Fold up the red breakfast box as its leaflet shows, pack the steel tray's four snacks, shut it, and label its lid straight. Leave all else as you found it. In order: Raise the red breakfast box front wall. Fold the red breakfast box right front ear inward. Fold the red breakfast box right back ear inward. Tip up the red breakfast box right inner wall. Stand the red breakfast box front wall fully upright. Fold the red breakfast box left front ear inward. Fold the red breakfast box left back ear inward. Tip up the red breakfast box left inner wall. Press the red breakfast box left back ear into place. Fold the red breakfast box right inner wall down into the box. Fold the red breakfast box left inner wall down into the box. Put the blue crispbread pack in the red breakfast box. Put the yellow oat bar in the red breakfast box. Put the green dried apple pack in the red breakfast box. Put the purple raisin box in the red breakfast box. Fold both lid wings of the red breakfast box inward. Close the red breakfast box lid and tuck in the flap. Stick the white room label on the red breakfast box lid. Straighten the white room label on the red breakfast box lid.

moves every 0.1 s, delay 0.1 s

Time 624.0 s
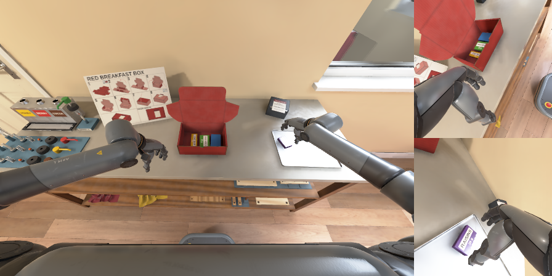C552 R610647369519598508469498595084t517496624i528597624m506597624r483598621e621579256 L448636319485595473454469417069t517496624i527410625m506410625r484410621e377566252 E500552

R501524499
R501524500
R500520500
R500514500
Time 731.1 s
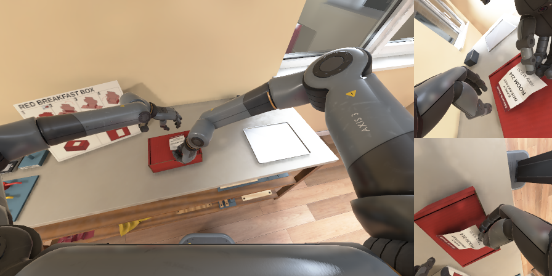C552 R470637339430546555517585450000t517545621i524556624m506556624r487552621e562538311 L459632366498598518410506456030t517476624i526430625m506429625r485430621e389557280 E500552

R500509499495500502500 L505504495
R500508499495500502500 L508508491
R500505499 L508512489
R500502500499500501500 L507513489
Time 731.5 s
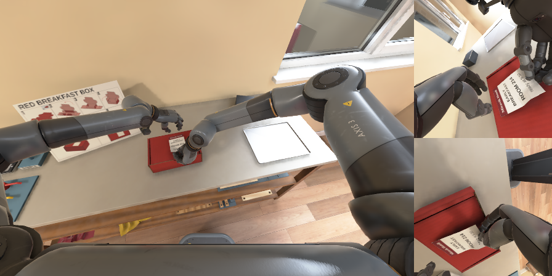C552 R470641338429548551514582444000t517545621i524556624m506556624r487552621e566546310 L460634364497598517410505456030t517476624i526430625m506429625r485430621e388558280 E500552

L505513490
L503512492
R500499500 L502507495
hold
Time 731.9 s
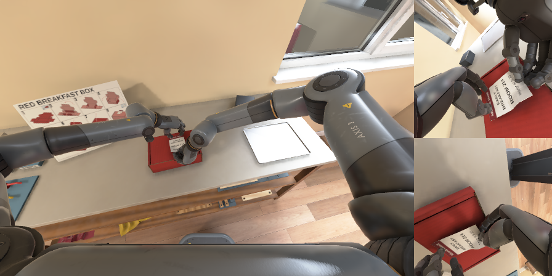C552 R470641338428548551514581443000t517545621i524556624m506556624r487552621e567547310 L463640360497598517410505456030t517476624i526430625m506429625r485430621e388561279 E500552

hold
hold
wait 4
R500500499500501500500 L500503501
R500500499500503500500 L500506501
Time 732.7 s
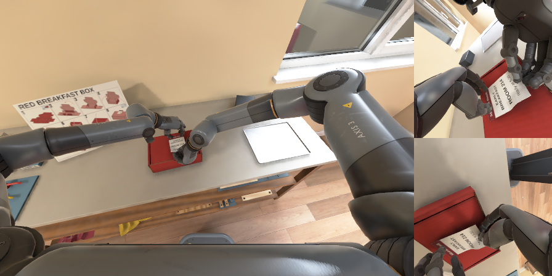C552 R470641338429548551514581443000t517545621i524556624m506556624r487552621e567547310 L463640360498598518410506456030t517476624i526430625m506429625r485430621e388561278 E500552

L500508500
L500508499
L500508499
L500508500
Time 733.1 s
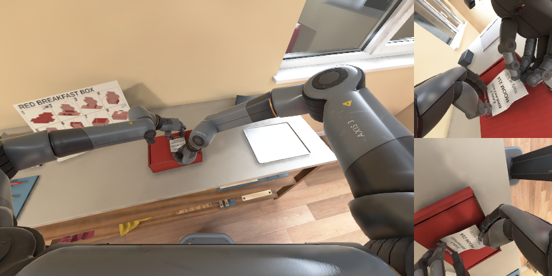C552 R470641338430548553512581443000t517545621i524556624m506556624r487552621e566546310 L463643360498598517410506456030t517476624i526430625m506429625r485430621e389563279 E500552

hold
hold
L499505500
hold
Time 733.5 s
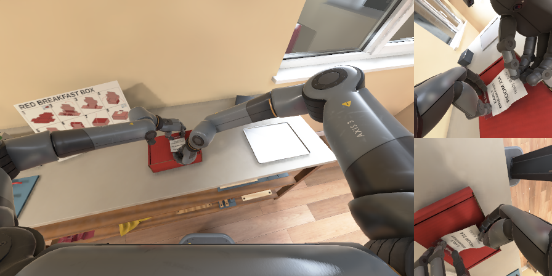C552 R470641338430548553512581443000t518545621i524556624m506555624r487552621e566546311 L463643360497598518410505456030t517477624i526430625m506429625r485430621e389564279 E500552

hold
R500499501t501504498i500496498m500498499
R500498501t500501500i500499500m500500501
R499497502t500499500i500501500m500501500r500501500
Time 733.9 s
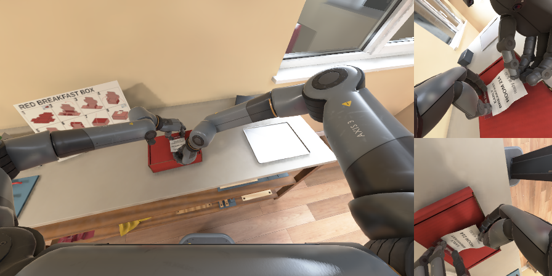C552 R470641338430548553512581443000t517545621i524556624m506556624r487552621e566546311 L463643360497598518410505456030t517476623i526430625m506429625r485430621e389564279 E500552

R499497502
R499497503t500499500i500501500m500502500r500502500
R499498503i500499500m500500499r500501500
R499498503t500493500i501506500m500506500r499506500
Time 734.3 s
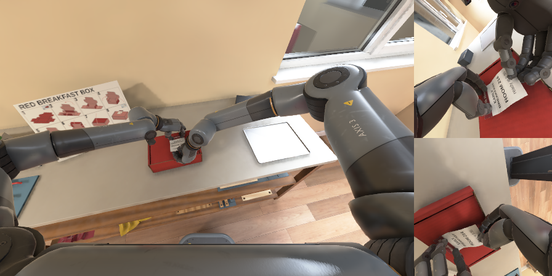C552 R469639339430548553512581443000t517544622i524557624m506557624r487553621e566545311 L463643360497598518410505456030t517476623i526430625m506429625r485430621e389564279 E500552

R499498502t500488501i501510500m500508500r499511500
Rt500488502i501512500r499511500
Rt500491502i501510501m500504501
R500500500i501507500 Lt500501500
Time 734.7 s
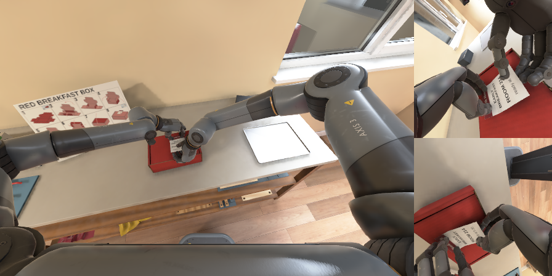C552 R469639340430548553512581443016t517533623i525566624m506565624r486564621e566545311 L463643360497598518410505456030t517476623i526430625m506429625r485430621e389564279 E500552

Rt500497500
hold
R500500500
Ri500501501
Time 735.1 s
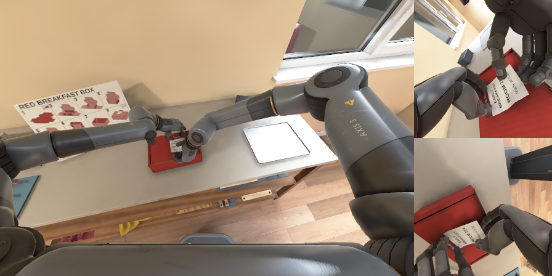C552 R469639339430548553512581443023t517529623i526571624m506566625r486565621e566545311 L463643360497598518410505456030t517477623i526430625m506429625r485430621e389564279 E500552

Ri499495501 Lt499500501
Ri499493500 L500505500500500500500
R500500499
R501500496 L499505500
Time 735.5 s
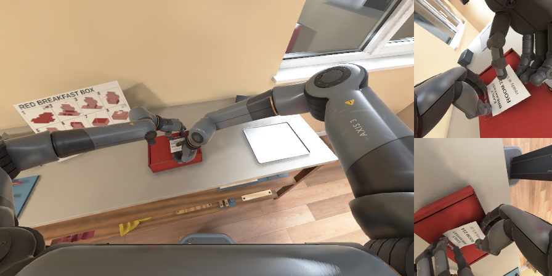C552 R469639339430548553512581443021t517529623i525567625m506565625r486565621e566545311 L463643360497598518410505456030t517477624i526430625m506429625r485430621e389564280 E500552

R502500494i500499500
R503500493
R503500493
R502500493
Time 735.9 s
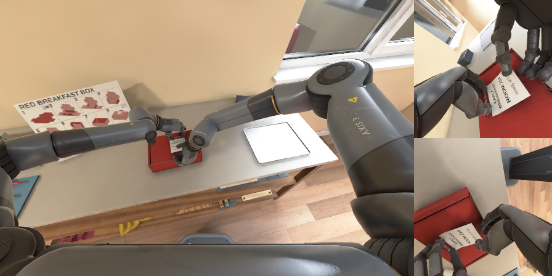C552 R470638336430548553512581443020t517529623i525565624m506565625r486565621e566543311 L463643360497598518410505456030t516476624i526430625m506429625r485430621e389564280 E500552

R501500495 Lt500501500
hold
Lt500501499
hold
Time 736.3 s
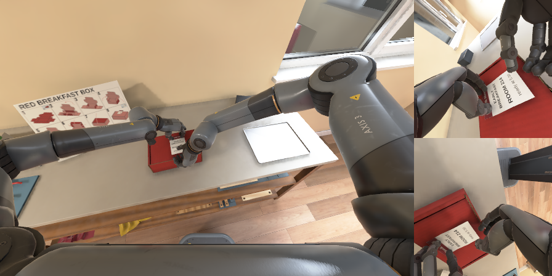C552 R471638334430547553512581443020t517529623i525565624m506565625r486565621e566541311 L463643360497598518410505456030t517476624i526430625m506429625r485430621e389564280 E500552

hold
hold
hold
R499501501 Lt500500501
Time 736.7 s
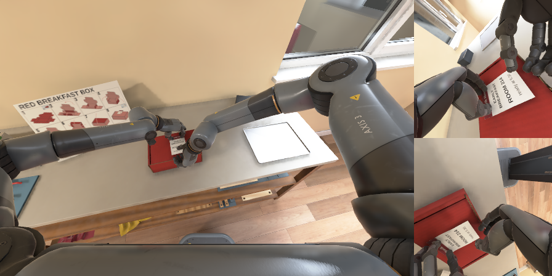C552 R471638334430548553512581443020t517529623i525565624m506565625r486565621e566541311 L463644360497598518410505456030t517477623i526430625m506429625r485430621e389564279 E500552

hold
hold
hold
R502500502500500499500
R509498504499503497500
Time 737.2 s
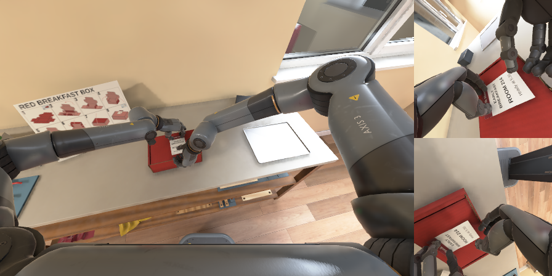C552 R470638334430548553512581443020t517529623i525565624m506565625r486565621e566541311 L463644360497598518410505456030t517476624i526430625m506429625r485430621e389564279 E500552

R517495508499506494500
R523494512499508491500
R526495514498509490500e496478497
R526498517498510490500e496484498
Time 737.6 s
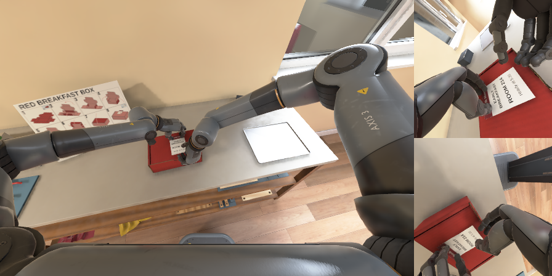C552 R476637337436552556514580442020t517529623i525565624m506565625r486565621e566535310 L463643360497598518410505456030t517476624i526430625m506429625r485430621e389564279 E500552

R523502519499509491500
R518506516499507493500
R512509512499505495500
R506511507
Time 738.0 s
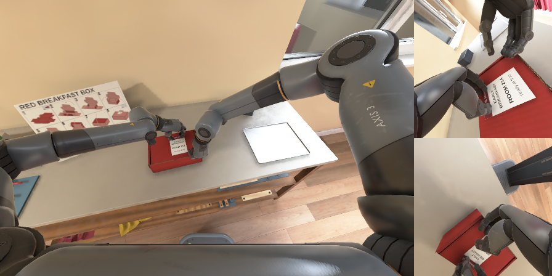C552 R487637344452561563517577438020t517529623i525565624m506565625r486565621e565532310 L463644360497598518410505456030t517476624i526430625m506429625r485430621e389564280 E500552

R502512503
R500508501500500499500
hold
Ri500504501 Lt501501500
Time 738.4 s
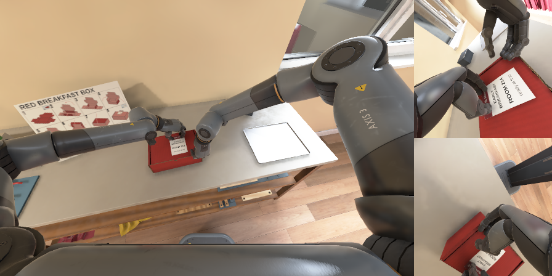C552 R489641346456563564517576437017t517529623i525562624m506563624r486565621e563534310 L463644360497598518410505456030t516476624i526430625m506429625r485430621e389564280 E500552

Rm500503500
Ri500505501
Ri500506501m500504501
R500504501m500505502 Lm500501500
R500506502500501500500i501507502 L499501502500498499500
R500508502m500505502 L499497504499496498500t501499501i500501500m500502500r500501500
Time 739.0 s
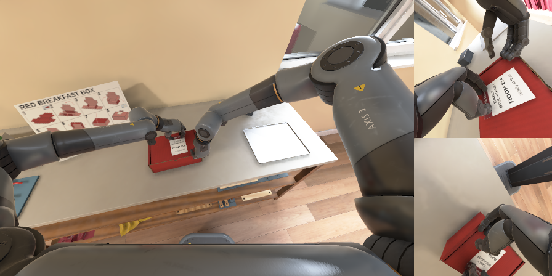C552 R489641346457563564518576437017t517529623i525562624m506563624r486565621e563534310 L463644360497598518410505456030t517476623i526430625m506430625r485430621e389564280 E500552

R500508502i501508502 L498496505499490496500t500496499i500503499
Ri501509502m500507502 L497498506499485495500t500491498i499506499m500502499r500502500
Ri501510502 L496501505498483495500t501486497i499509498m500504499
Ri501511502m500508502 L496500505498482495500t500500501i500499500m500501500r500502500
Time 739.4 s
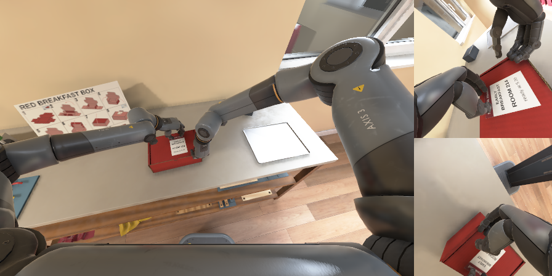C552 R489641346457564564517575436016t517529623i525561624m506562624r486565621e563534311 L462643362499599516417508444024t517473623i525433624m506431625r485431621e388566278 E500552

Ri501512502 L496501505498482495500t500498500i501500500m500502500
Rm500509502 L496501505499483495500t499505501i500498501m500499500r500502500
Ri501513502m500509502 L495501505499483495500t500498499i500503500m500501500
Rm500509502 L496501505498482495500t499503501i500500501r500502500
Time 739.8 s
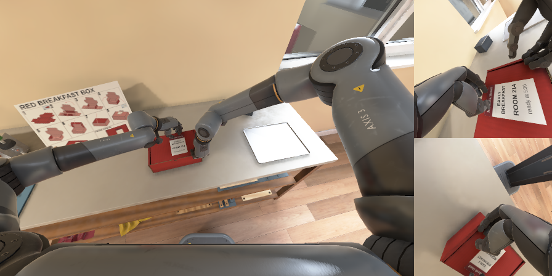C552 R489641347457564564517575436017t517529623i525562624m506563624r486565621e563534311 L461642363502599514436512424018t517468623i525435624m506434624r486433621e388574273 E500552

Ri501514502m500509502 L496502505498484496500t500499500i500499500
Ri501514503m500509502 L497504504499487496500t500503501
Ri501514503m500509502 L498504503500492498500m500501500
Ri501515503m500509502 L499502502
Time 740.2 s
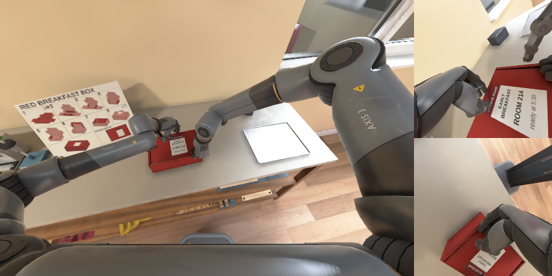C552 R489641347457564564517575436018t517529623i525563624m506564624r486565621e563534311 L459643364506599513456514411018t517470623i525435624m506434624r486435621e389581269 E500552

Rm500509502
Ri501515502m500509502
Ri501516502
hold
L500502503
Ri502517502 L500503503
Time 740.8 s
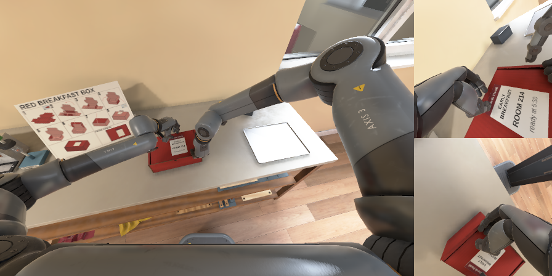C552 R489641347457564564517575436019t517529623i525563624m506565624r486565621e563534311 L459643364506599513458514410020t517471623i525435624m506435624r486435621e389582269 E500552

hold
L500502502
hold
Ri502518502m500508502
L502502503
L507505504
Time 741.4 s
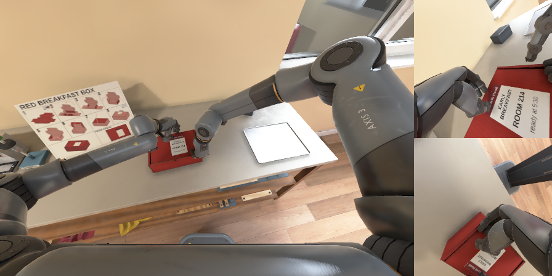C552 R489641347457564564517575437019t517529623i525564624m506565625r486565621e563534311 L459643365506599513458514410020t517471623i525435624m506435624r486435621e390582269 E500552

Ri502518503 L513506505
Rm500507502 L519506506499500500500e510507510
L522506505e512508511
Ri502518502 L521506501t502499500e510509506
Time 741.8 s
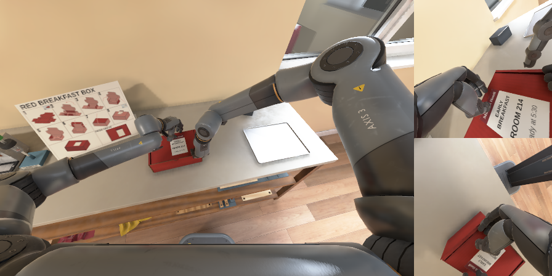C552 R489641347457564564517576437020t517529623i525564625m506566625r486565621e563534311 L464643366506599513458514410021t515472623i525435624m506435624r486435621e393584273 E500552

Ri502519502 L517506494
Rm500506501 L512506485
Rm500505501 L505506481t502501501
L497505482
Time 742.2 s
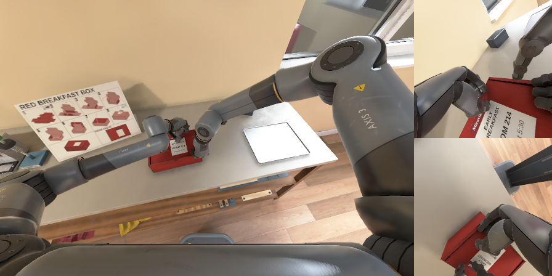C552 R489641347457564564517575437020t517529623i525564625m506566625r486565621e563534311 L471644365506599513458514410018t516470623i525435624m506435624r486435621e395587273 E500552

L489505486
L481505490t501505501
Ri502520502m500504501 L478505492t500507502
L480505491t499507502
